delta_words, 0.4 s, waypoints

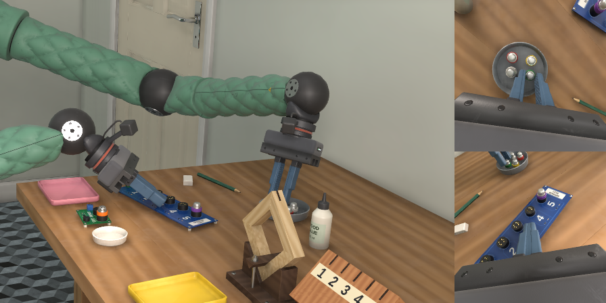R -94 501 1320, 81 58 -1, -2 0 -100, 0. L 140 491 1360, -20 93 -30, -84 0 54, 19. Camera 523, 2 29 96, 100 -7 0

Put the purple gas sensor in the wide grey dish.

R right 1 down 13 tipleft 1 open 1 L left 19 up 30 near 9 tipaway 0 open 10
